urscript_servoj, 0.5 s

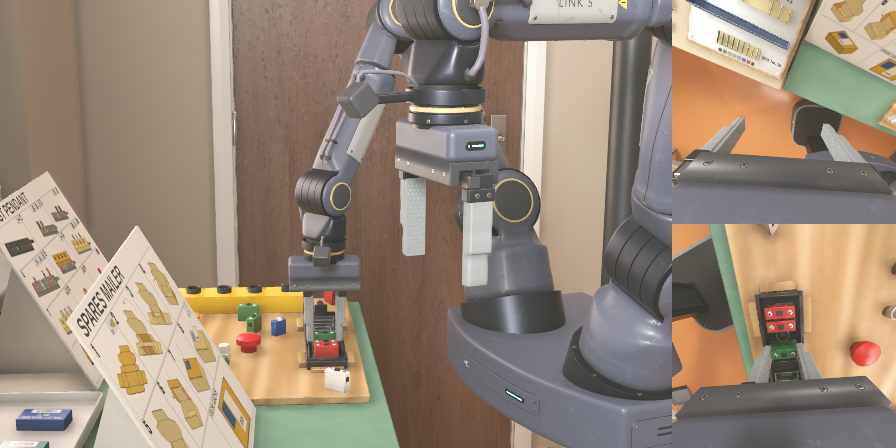R joints 4 21 -4 129 -36 33 -49, 337 -249 46, 0 0 -100, 95 -30 0, 35. L joints 6 14 -2 74 -19 90 -9, 449 369 318, 0 0 -100, 0 -100 0, 110. Torso joints 486. Base. Camera 841 1131 523, -35 -92 -20, -93 36 0
servoj([0.0643, 0.3626, -0.0699, 2.2495, -0.6199, 0.5679, -0.8597]) # right
rq_move(175) # right
servoj([0.1057, 0.2380, -0.0392, 1.2848, -0.3363, 1.5675, -0.1510]) # left
rq_move(0) # left
set_torso([0.486])
set_base([0.000, 0.000, 0.0000])

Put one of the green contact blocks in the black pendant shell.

servoj([0.0682, 0.3879, -0.0799, 2.2490, -0.6366, 0.5404, -0.8489]) # right
rq_move(198) # right
servoj([0.1046, 0.2414, -0.0389, 1.2792, -0.3367, 1.5710, -0.1505]) # left
set_torso([0.485])
set_base([0.000, 0.000, 0.0002])
